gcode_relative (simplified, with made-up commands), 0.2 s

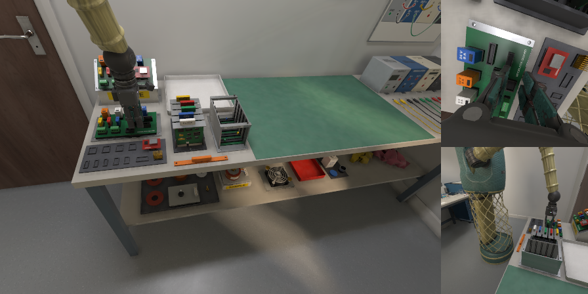R 747 -201 69, 0 0 -100, -99 -13 1, 28. Base. Camera 112 -412 580, 69 -13 -71, -9 -99 9

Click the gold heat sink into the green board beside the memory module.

G91 G1 X-36.4 Y-23.7 Z0.9
